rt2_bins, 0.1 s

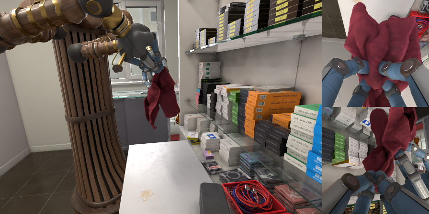R 740 -175 1264, -1 79 -61, -71 43 56, 3, tips 0 -9 181, 9 2 183, 2 14 184, -11 -2 184. L 682 -107 1185, 52 -41 -75, 1 88 -48, 13, tips 0 16 179, 20 -2 179, -1 -17 181, -18 3 179. Camera 1159 -672 1273, -61 75 -24, 78 62 -4

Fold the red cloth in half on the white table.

0 128 129 129 128 128 128 255 128 128 128 128 128 128 128 128 128 128 128 128 128 128 128 128 128 128 255 128 128 128 128 128 128 128 128 128 128 128 128
